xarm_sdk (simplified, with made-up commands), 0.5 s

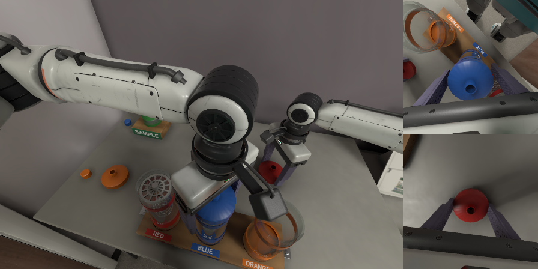R 483 -217 16, 0 0 -100, 96 26 0, 81. L 292 -10 155, 0 0 -100, -66 75 0, 100. Base. Head 3 45. Camera 151 4 513, 70 4 -71, 5 -100 0
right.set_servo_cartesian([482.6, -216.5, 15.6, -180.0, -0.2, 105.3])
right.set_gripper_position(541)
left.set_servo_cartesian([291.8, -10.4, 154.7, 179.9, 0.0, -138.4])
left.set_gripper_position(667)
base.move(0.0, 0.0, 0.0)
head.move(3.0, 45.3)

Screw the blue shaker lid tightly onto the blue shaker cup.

right.set_servo_cartesian([482.9, -216.7, 15.6, -180.0, -0.2, 105.3])
right.set_gripper_position(465)
left.set_servo_cartesian([291.7, -10.4, 126.8, 180.0, 0.1, -74.0])
base.move(-0.1, 0.0, 0.0)
